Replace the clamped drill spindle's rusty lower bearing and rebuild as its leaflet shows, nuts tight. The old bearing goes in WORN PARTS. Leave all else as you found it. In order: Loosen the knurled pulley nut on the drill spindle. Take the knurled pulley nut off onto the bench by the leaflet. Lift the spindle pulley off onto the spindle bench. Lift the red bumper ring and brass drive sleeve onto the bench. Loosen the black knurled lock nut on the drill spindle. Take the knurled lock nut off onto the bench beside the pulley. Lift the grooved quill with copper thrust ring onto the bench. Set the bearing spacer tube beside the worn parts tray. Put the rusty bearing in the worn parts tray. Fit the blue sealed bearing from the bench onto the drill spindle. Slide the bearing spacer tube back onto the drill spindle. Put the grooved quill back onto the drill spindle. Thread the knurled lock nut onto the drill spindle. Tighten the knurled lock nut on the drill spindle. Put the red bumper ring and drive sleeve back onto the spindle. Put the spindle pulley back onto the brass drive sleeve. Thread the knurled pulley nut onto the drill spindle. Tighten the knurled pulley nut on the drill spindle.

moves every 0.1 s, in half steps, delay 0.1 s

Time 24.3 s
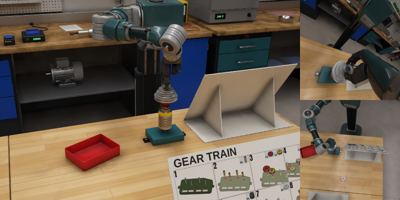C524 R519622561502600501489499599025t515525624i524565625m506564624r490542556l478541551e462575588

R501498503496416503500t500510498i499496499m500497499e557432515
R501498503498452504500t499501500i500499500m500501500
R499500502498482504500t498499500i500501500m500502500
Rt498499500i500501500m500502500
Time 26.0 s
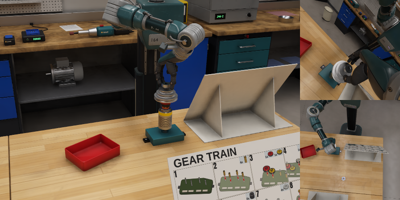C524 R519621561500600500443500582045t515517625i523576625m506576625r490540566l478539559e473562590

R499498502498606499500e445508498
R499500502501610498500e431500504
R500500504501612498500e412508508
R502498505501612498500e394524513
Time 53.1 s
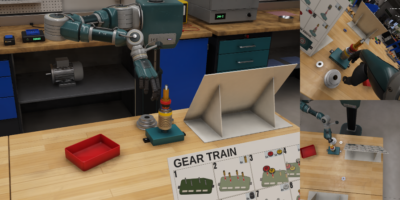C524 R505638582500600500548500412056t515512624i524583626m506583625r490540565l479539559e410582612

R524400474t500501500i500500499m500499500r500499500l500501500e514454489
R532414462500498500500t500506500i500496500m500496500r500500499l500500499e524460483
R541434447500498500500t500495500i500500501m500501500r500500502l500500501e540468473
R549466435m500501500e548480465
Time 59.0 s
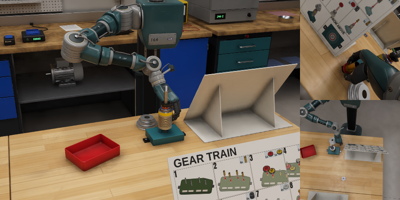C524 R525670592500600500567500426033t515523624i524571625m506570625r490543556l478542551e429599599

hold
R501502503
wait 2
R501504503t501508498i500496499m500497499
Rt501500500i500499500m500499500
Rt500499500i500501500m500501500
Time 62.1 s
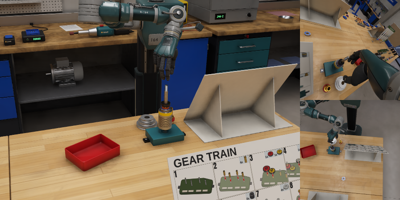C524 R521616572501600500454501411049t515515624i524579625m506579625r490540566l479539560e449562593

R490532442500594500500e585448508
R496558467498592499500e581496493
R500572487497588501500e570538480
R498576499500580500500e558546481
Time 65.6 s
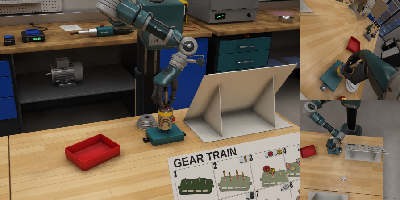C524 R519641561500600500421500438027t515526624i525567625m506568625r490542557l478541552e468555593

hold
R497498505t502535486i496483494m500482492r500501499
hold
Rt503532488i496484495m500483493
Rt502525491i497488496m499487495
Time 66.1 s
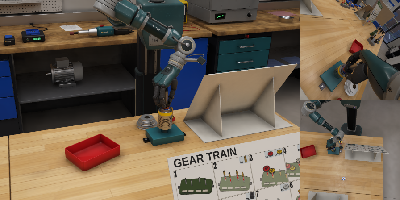C524 R519641561500600500427500431027t512526624i525567625m507569625r490543556l478542551e466554593

R497498505500494500500t502521494i497490497m499489496
R498498504500456500500t501518495i497491498m500491497e468488507
R498498504500414500500t501517496m500490497
R498496504499394502500i498492498m501491497e403510513
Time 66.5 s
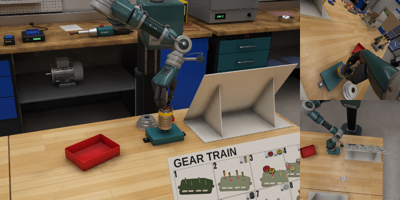C524 R519641561500600500445500417028t513525624i524567625m506569625r490543556l478542551e463553594

R499496502499392502500m500491497
R499498502500392500500e385540522
R499498502500392500500
R499496502499404502500
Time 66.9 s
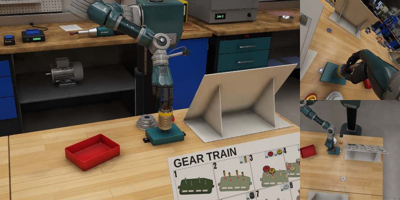C524 R519641561500600501523501403028t514525624i524568625m506568625r490543556l478542551e441557598

R499498502499420502500
R500498500500428500500
R500498500501434498500
R500498500501440498500
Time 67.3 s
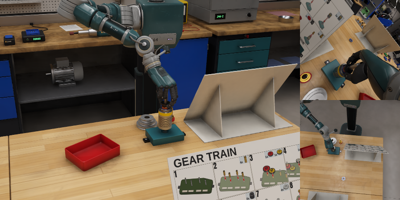C524 R519641562499600500575501434028t514525624i524568625m506569625r490543556l478542551e430559602

R501498498500444500500t499516496e479546498
R501498498500444500500e477578493
R501498498501436498500m500492497e486594489
R503498499501428498500e501594485
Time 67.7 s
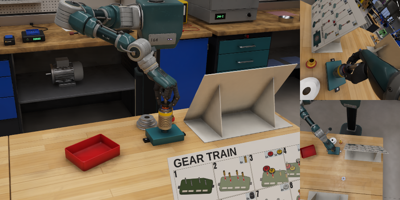C524 R519641561499600500596501472029t515525624i524568625m506568625r490543556l478542551e426568602

R500498500500420500500e521584479
R500498500502408501500
R503498499502396501500
R504498502502390501500
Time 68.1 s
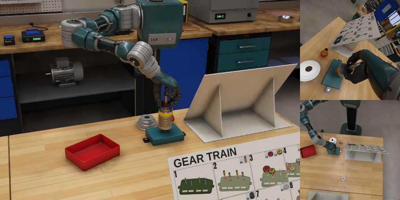C524 R519640561499600499593501535029t515525624i524568625m506569625r490543556l478542551e430584597

R504498502502390501500e600508464
R503498504502390501500e604488468
R503498504502390501500
R503498504501390503500e602490483
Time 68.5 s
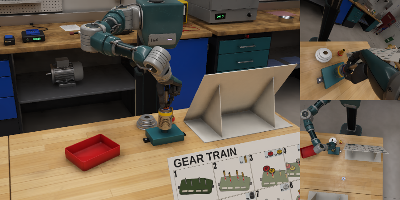C524 R519640561501600499537501593028t514525624i524568625m506569625r490543556l478542551e450586590

R505498504501390503500e593474492
R504498506499390502500e580452496
R504498506499402502500t500511497i499494498m501494498
R504498506501440503500t500503500i500499500m500499500e535482501
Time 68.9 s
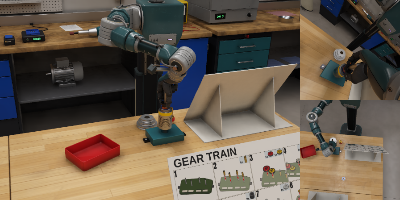C524 R519640561501600499458501591029t514525624i524568625m506569625r490543556l478542551e468580587

R504498506501476503500t499500500i500501500m500501500
R502498505501492503500t499499500i500502500m500502500
Rt499499500i500502500m500503500
R502500505500500500500t499499499i500503500m500503500
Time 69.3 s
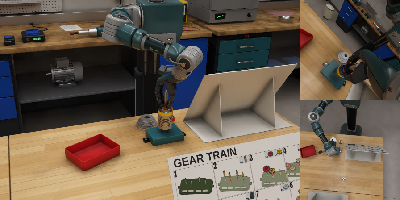C524 R519640561500600500441500581033t515522625i524570625m506570625r490543556l478542551e472577588

Rt499494499i500507500m500507500r500499502l500499501
R501498503t500491499i500508500m500507500r500498506l501498505
Rt500493500r500499504l500498503
Rt501497500r500497504l501498505
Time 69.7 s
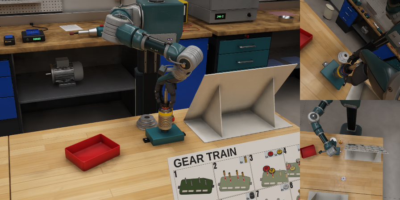C524 R519640561500600500441500581047t514515624i524577625m506577625r490541559l478541554e472577588

R503500504500514500500r500499505l500500503
R503500504500554500500t500501500
R501500503498592499500i499500500l500500502e461512499
R499498502498608499500r500500502
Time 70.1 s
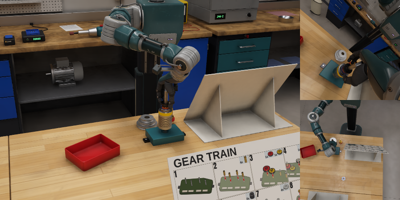C524 R519641561500600500465500594049t515514624i524578625m506579625r490540564l478540557e471579587

R499496502501612498500r500500501e424504505
R501498503501612498500l501500501
R502498501499610497500
R502498501499610497500e400496527
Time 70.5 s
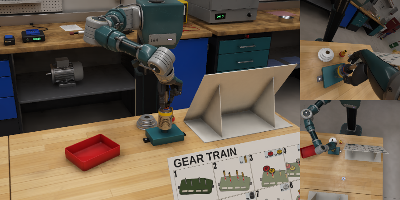C524 R519641561499600500546501589049t515514624i523578625m506579625r490540566l479540559e454579589

R501498503499612497500l500499501
R501496503499612497500e413474538
R501496503499606497500
R503498504499594497500e450452534
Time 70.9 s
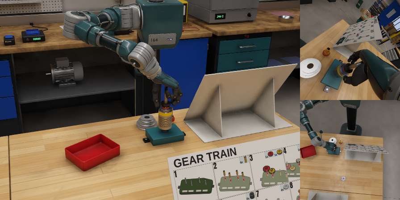C524 R519640561499600500597501525049t515514624i523578625m506579625r490540566l479539560e434576596

R505498504498584499500
R503498504498574499500e499422520
R503498504499560497500
R503498504498552499500
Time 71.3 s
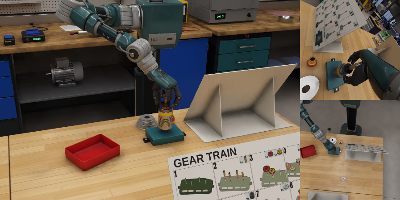C524 R519640561499600500594501466049t515514624i523578625m506579625r490540566l478539560e428562602

R500498504500548500500e525450508
R502498505500548500500e508488502
R500500504500558500500e490528493
R502500501498568499500e487552485
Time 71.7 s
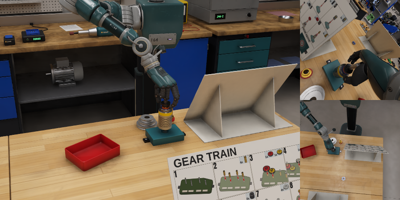C524 R519640562499600501575501434049t515514624i523578625m506579625r490540566l478539560e432552603

R503498499498574499500e500560478
R502498501499588497500
R503498504499602497500
R505500504500608500500e591498464
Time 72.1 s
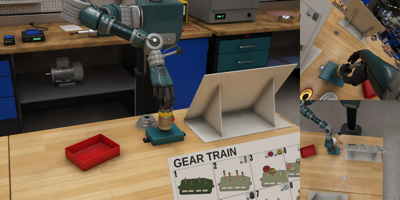C524 R518640561501600500523500403049t515514624i523578625m506579625r490540566l478539560e434562599

R505500503502610501500
R503500504502610501500e598506472
R500502504502610501500e596502480
R500500504502612501500
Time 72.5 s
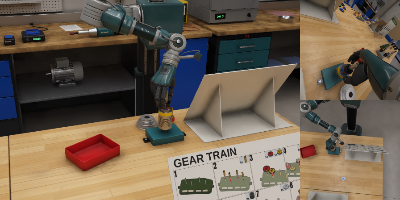C524 R519640561501600500444501417049t515514624i523578625m506579625r490540566l478539560e453563592

R502500505502612501500t500502500i500499500m500498500e580512490
R502502505502610501500t500507500i500493500m500493500e577498497
R503500504502606501500t500512500i500488500m500488500e572486504
R503498504502572501500t500511500i500489500m500489500e547488505
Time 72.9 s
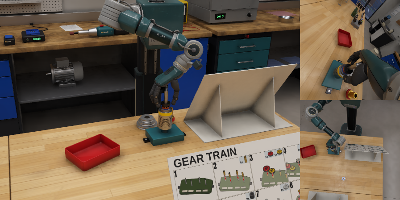C524 R519641561500600500401500486041t515518624i523575625m506574625r490540566l478539560e470564590

R503498504500528500500t500502500i500499500m500499500
Rt501507498i500498499m500498498r500501498l501501498
R501498503500500500500t502513496i499495498m500495497r500500497
R501498503500498500500t502516496i499494498m500494497l501500497
